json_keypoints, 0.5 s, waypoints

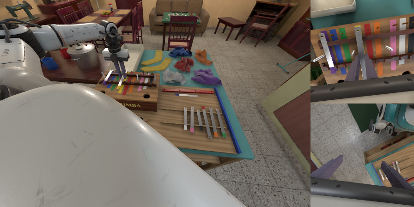R 303 -319 496, 0 0 -100, 0 100 0, 128. L 399 579 164, 0 0 -100, 59 -81 0, 17. Base. Head 42 52. Camera 126 50 582, 46 41 -78, 67 -74 0
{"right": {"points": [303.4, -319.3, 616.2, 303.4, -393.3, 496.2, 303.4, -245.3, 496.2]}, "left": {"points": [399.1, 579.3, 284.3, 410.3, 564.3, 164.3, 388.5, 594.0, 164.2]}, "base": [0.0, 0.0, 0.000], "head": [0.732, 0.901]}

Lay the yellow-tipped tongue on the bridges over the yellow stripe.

{"left": {"points": [398.7, 579.3, 268.0, 404.8, 571.1, 148.0, 393.0, 587.2, 148.0]}, "head": [0.730, 0.901]}
